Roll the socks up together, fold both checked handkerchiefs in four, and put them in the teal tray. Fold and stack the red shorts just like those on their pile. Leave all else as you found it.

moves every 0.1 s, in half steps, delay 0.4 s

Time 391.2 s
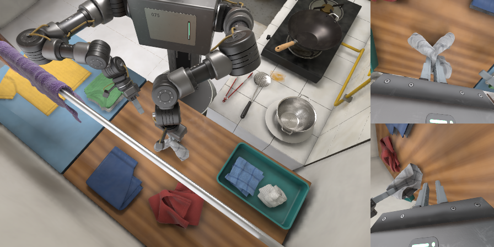C568 R450722353540574446455567559018e361662392 L487707320500600500417500556008e538624354

hold
hold
hold
hold
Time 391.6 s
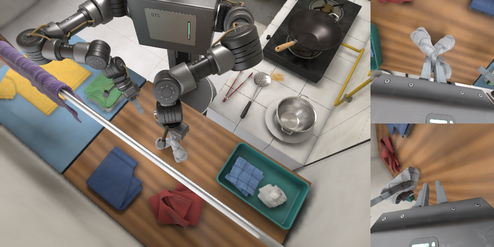C568 R450722353540574446455567559018e361662392 L488703320500600500417500556008e539622355

hold
hold
hold
hold
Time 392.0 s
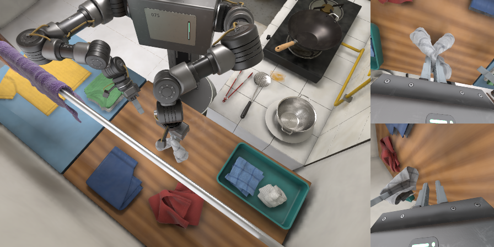C568 R450722353540574446455567559018e361662392 L488703320501600500417500556008e539622355

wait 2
R500500500500498500506
R502500499498498501500
R503500497495496503500
R507498496490492506500
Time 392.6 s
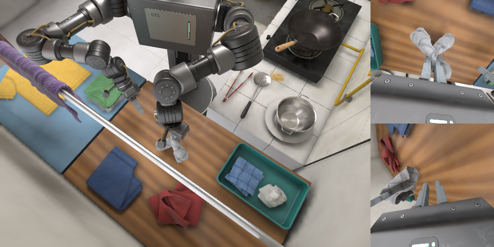C568 R450722353540574446455567559018e361662392 L488703320501600500417500556008e539622355

R510498493487488511500 L500500500
R515498492482484513500
R518498488477480516500
R520498487474478518500
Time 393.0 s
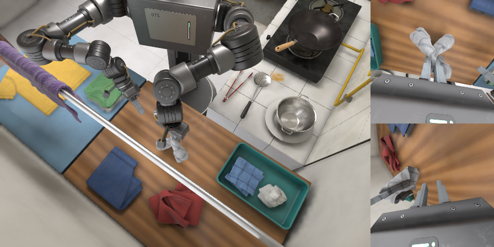C568 R451722353540573445452568556024e362663392 L488703320501600500417500556008e539622355

R518498487474478518500
R520498487474478518500
R520496487474478518500
R520496487474478518500
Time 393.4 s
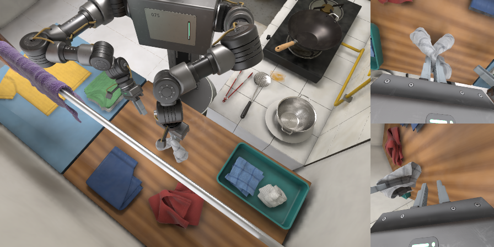C568 R454722350540569440439569539024e365664389 L488703320501600500417500556008e539622355

R520498487474478518500
R520498487474478518500
R520498487474478518500
R520496487474478520500
